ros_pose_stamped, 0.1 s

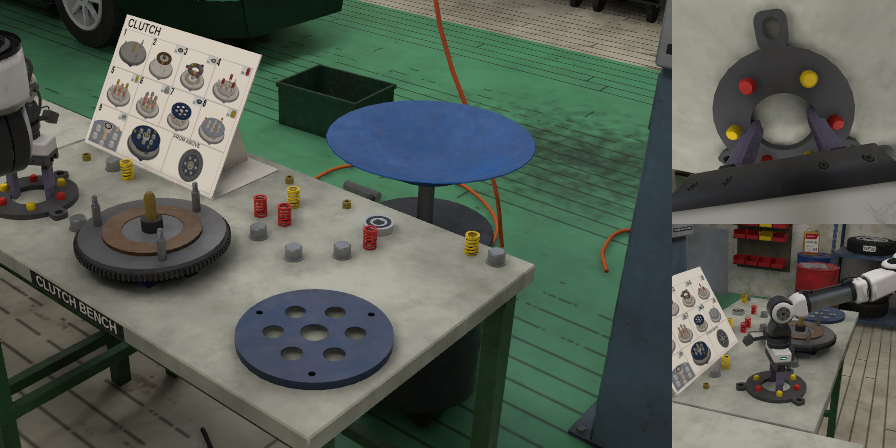R 456 619 13, 0 -1 -100, 72 -70 1, 61. Base. Camera 24 -1022 820, 51 72 -48, 82 -57 1
pose: {position: {x: 0.4565, y: 0.6195, z: 0.0125}, orientation: {x: 0.921, y: 0.389, z: 0.000, w: 0.004}}
gripper: {position: 0.0615}
base: {forward: 0.0000, left: 0.0000, turn_left: 0.000}

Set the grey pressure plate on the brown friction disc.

pose: {position: {x: 0.4555, y: 0.6191, z: 0.0200}, orientation: {x: 0.921, y: 0.389, z: 0.000, w: 0.004}}
gripper: {position: 0.0736}
base: {forward: 0.0001, left: 0.0000, turn_left: 0.000}
